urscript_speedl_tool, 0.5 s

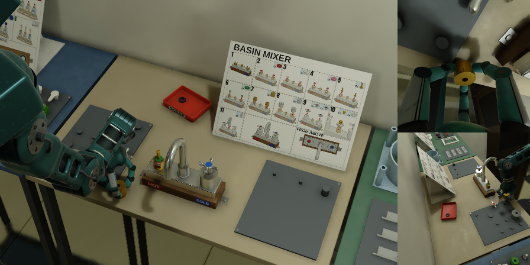R -226 1359 1057, 15 96 -23, 90 -23 -36, 37, tips 0 -27 151, 24 14 151, -23 13 151. Base. Camera 1383, 0 73 68, 100 0 0

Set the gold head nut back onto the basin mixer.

speedl(in_tool([0.004, 0.036, -0.092, 0.00, 0.01, -0.02]), a=5)
rq_move(218)
set_thumb([0.000, 0.004, -0.003])
set_index([-0.004, -0.002, -0.002])
set_middle([0.003, -0.002, -0.002])
set_base([0.000, 0.000, 0.000])
